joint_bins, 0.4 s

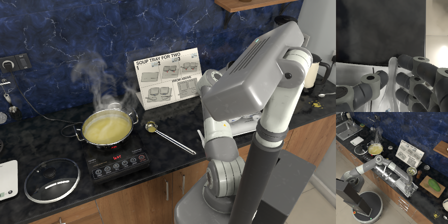R joints 40 74 -69 76 46 70 80, 192 -707 88, -13 -23 -96, -88 48 0, 10, tips 0 -18 176, 30 17 178, 0 16 178, -30 18 178. Torso joints 864. Base. Camera -147 517 1086, 50 -56 -66, -75 -66 -1

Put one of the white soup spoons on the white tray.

128 135 130 128 136 123 128 0 128 128 128 128 128 128 128 128 128 128 128 128 128 128 128 128
